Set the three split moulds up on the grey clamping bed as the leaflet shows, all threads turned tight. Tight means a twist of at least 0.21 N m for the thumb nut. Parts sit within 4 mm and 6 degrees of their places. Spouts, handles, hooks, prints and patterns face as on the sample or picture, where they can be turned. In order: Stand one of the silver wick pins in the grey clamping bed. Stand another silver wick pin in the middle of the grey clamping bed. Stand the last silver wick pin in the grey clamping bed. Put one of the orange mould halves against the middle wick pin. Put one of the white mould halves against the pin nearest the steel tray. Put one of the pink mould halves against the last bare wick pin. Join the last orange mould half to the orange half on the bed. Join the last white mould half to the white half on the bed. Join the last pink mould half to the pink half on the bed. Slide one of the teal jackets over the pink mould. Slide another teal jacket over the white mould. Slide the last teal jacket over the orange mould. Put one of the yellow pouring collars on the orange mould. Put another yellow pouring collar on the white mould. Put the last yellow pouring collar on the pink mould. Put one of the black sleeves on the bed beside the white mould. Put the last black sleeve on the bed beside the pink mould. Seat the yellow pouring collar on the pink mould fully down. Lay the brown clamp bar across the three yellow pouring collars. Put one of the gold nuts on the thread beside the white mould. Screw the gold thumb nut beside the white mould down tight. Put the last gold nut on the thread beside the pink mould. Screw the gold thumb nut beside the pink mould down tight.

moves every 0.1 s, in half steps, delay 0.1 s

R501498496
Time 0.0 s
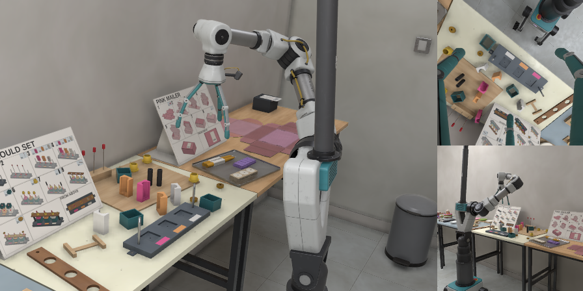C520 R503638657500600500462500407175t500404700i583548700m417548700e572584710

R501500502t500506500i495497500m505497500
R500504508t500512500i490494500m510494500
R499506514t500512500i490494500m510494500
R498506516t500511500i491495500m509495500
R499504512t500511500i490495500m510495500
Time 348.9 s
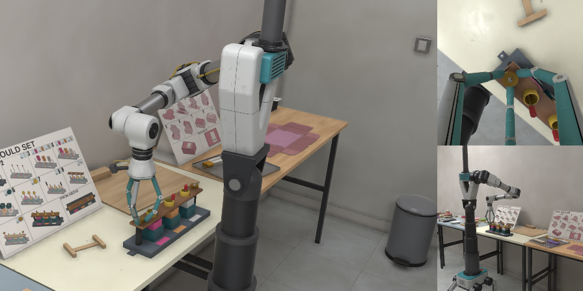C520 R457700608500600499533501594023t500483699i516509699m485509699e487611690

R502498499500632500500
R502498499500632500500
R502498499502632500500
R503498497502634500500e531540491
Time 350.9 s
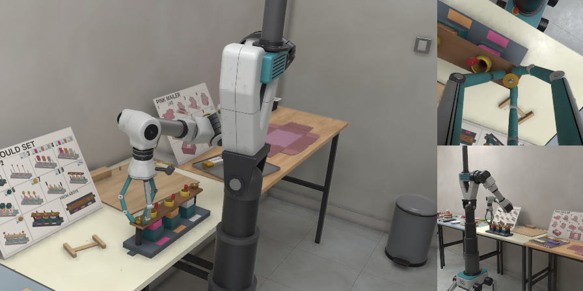C520 R458700608500600500446500416022t500484698i516500698m488516698e514646675

R499498496500502500500t500510497i488501497m511486495
R499496496500510500500t500503499i495503499m502493499
R499496496500518500500t500499500i500501500m499500500
R499496494500518500500t500499500i501502500m498500500
R499496496502508500500t500499500i501502500m497500500
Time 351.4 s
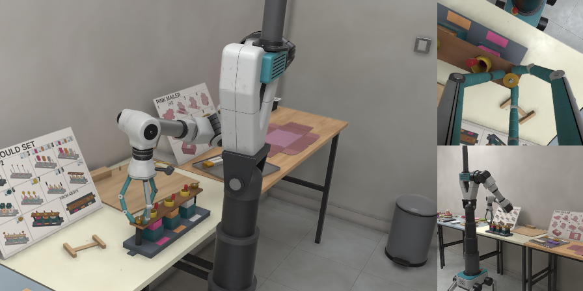C520 R458700608500600500443500418024t500482699i518499698m489517698e514646674

R499498496502486500500t500499500i501503500m497500500
R501498496500464500500t500496499i503506500m495501500
R500498498500442500500t500494500i504509501m494498501
R500498498500424500500i503509502m495497501e475466535
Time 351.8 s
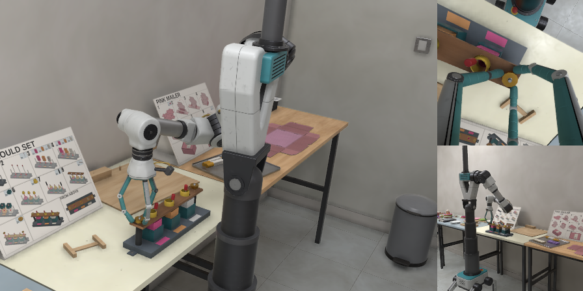C520 R457700608500600501446500416030t500479699i520503698m485517699e513646674

R502498499500408500500i501506502m496496501
R502498499500400500500i499503501
R502498499500410500500
R500498498500428500500i499501500
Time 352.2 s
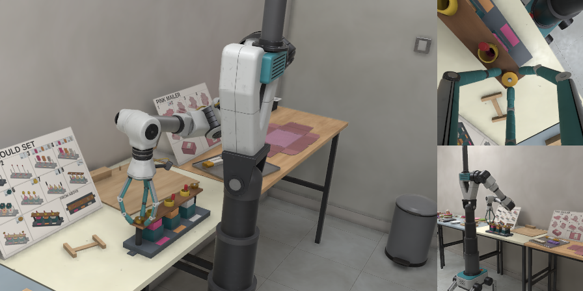C520 R457700608500600501493501400038t500474699i523512700m479513700e508640680

R500498498500456500500
hold
hold
hold
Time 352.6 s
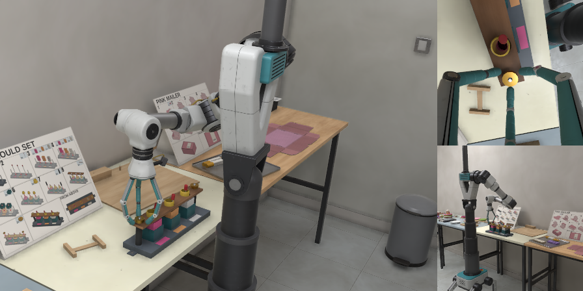C520 R457699608499600500526500403038t500474699i522513700m478513700e505636682

R501500496t500502501i497498500m502498500
Rt500504501i495497500m504497500
Rt500504500m504497500
R500500498t500506500i495498500m504497500
Rt500505498i494497498m506497498
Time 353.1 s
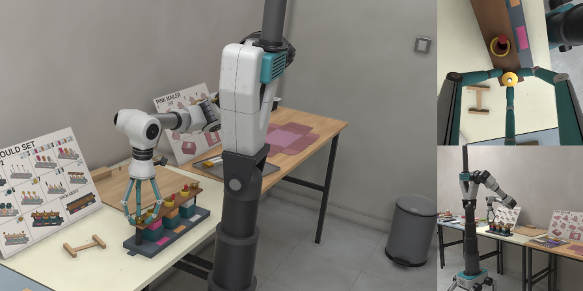C520 R457700608499600500526500403030t500478700i518510700m482511700e505637682

R500500498500504500500t500515495i482490493m518490493
R502500499500522500500t500522491i472484487m528484487
R502498499500546500500t500523491i471483486m530483486
R503498497500574500500t500524491i468481485m532481485
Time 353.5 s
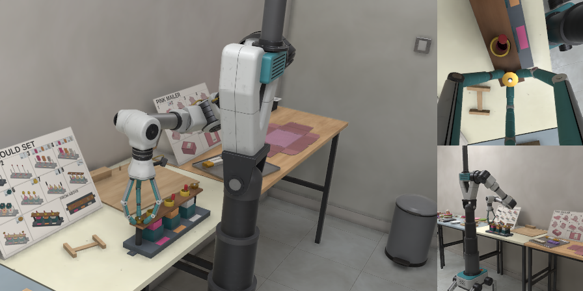C520 R457700608500600500523500403023t500482698i515509699m484509699e506637682

R503498497500592500500t500526490i464481482m533479483
R505498495500594500500t500527490i461483482m531476484
R503498497502584500500t500526490i462488483m530474483
R501498496502554500500t500522492i467495487m523473486
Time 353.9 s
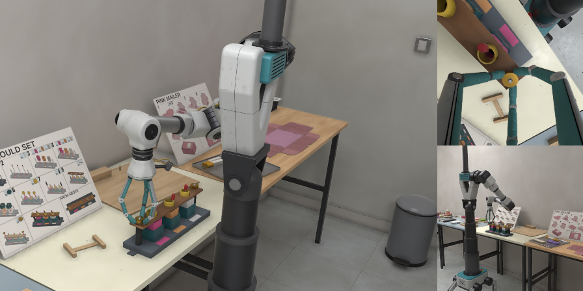C520 R458700608500600500476500403021t500483698i516502698m488514698e510642678

Rt500516495i473502492m514473491
R499496496500508500500t500517494i470503490m514469489
Rt500520493i467503489m515467488
R499498498i466504488m516465487
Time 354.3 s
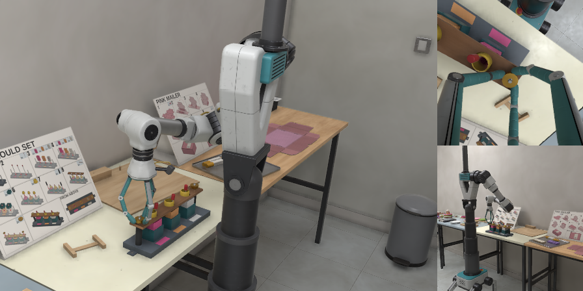C520 R458700608500600501454500411021t500483698i516500698m490516698e512645676

R499498498500502500500t500516495i476498492m516477491
R499496498500510500500t500505499i491501498m505491498
R499496498500518500500t500499500i501500500m499500500
R500496498500518500500t500499500i501501500m498500500
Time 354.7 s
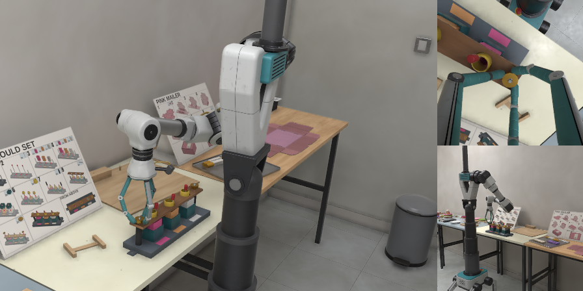C520 R458700608500600500451500413023t500482698i517500698m490516698e512645676

R501494496t500498500i501502500m497500500
R501480496t500498500i500503500m497501500
R502460499t500495500i504506500m494501500
R505438503500490500500t500494501i505510501m493499501
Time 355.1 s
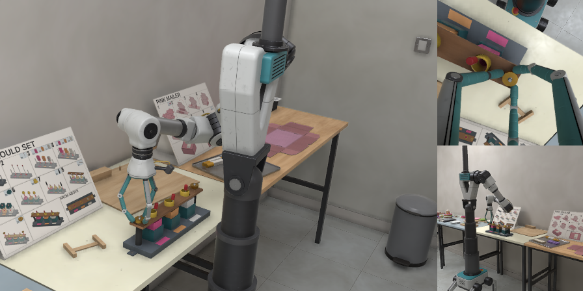C520 R457698608500600500446500416029t500479698i520501698m487517698e513646675

R514424509500478500500i504511501m493497501
R521430517502456500500t500498501i501507501m495497501
R528446523502438500500e487452555
R531468528502424499500m498499500e487432573
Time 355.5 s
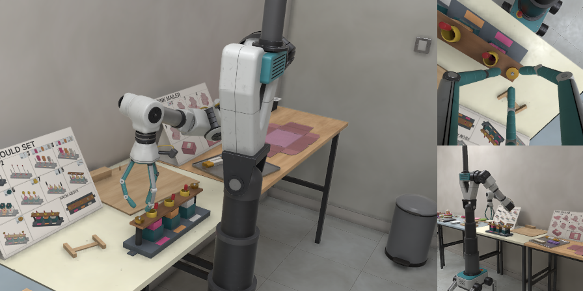C520 R460687610499600500460500408039t500474699i523513699m479514699e510642678

R531480528500418498500e490424578
R531490528500416498500e490416578
R531496526499416498500e501426568
R531500526500416500500e511438558
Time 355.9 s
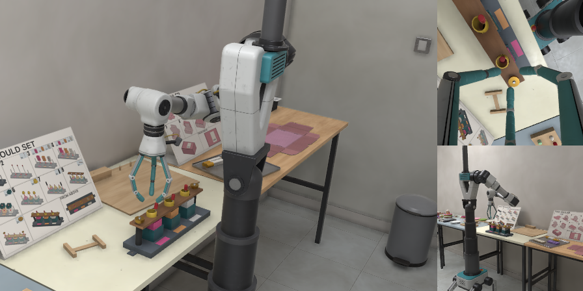C520 R465683615499600501508501400040t500474699i523513699m478514699e507630689

R531502526500416500500
R531504526500418500500
R531508526500426498500
R526514520500442498500
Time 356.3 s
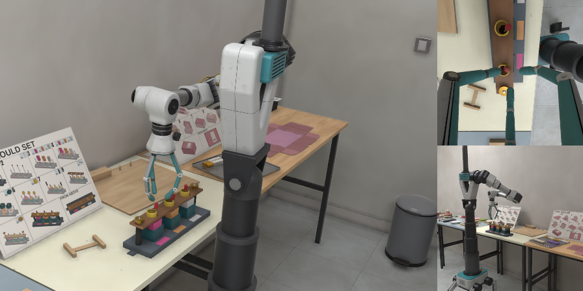C520 R470684620499600500554501416040t500474699i523513699m478514699e509621698

R519520517500460500500
R511516507
R505508503500492500500
hold
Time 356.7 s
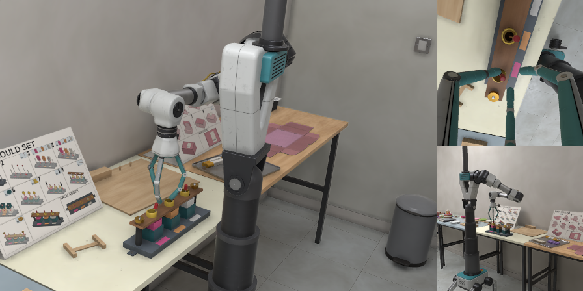C520 R473687623499600500572501430040t500474699i523513699m478514699e513618702

hold
hold
R501506496500502500500t500505500i495498500m504497500
R501512494500504500500t500511500i490495500m509494500
R499520494500506500500t500512500i489494500m510494500
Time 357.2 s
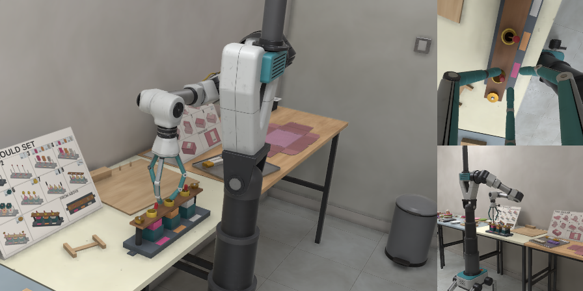C520 R473688623499600500572501431038t500475699i522512699m478513699e513618702

R499520494500508500500t500512500i490494500m510494500
R497520493500508500500t500504499i495497499m504497499
R496518493500508500500t500514495i482490493m518490493
R490512491t500502500i498499500m502499500
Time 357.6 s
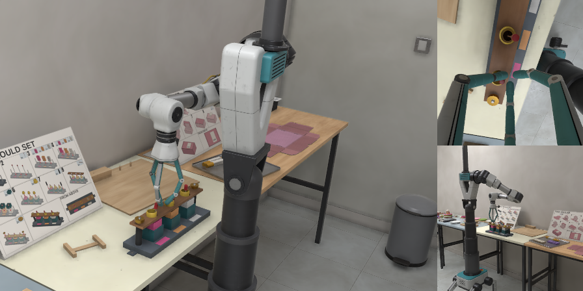C520 R473691623500600500569500428010t500489699i510506699m490506699e514620701

R485506492t500507498i491495497m509495497
R483500494t500510497i487493495m512493495
R483498494t500498501i501501501m498501501
R489498495t500501500i497498499m502499500
